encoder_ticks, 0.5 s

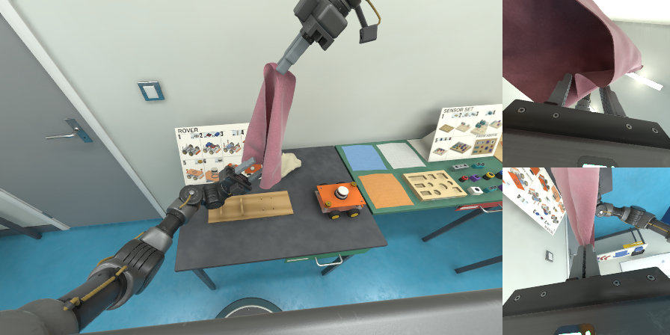R joints 124 32 -94 92 -64 41 84, 541 -109 1455, 5 57 -82, -100 9 0, 2. L joints 29 4 -34 63 -48 57 105, 516 -61 1168, 7 -76 64, 0 65 76, 50. Torso joints 936. Base. Head -5 50. Camera 127 -7 1628, 64 -6 -77, -9 -100 0
3464,2415,974,3092,1319,2510,2999,2,2374,2089,1666,2763,1506,2698,3245,50,936,0,0,2048,1992,2617

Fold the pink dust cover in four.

3464,2415,974,3092,1319,2511,2998,0,2368,2086,1684,2788,1504,2675,3258,50,936,0,0,2048,1991,2617
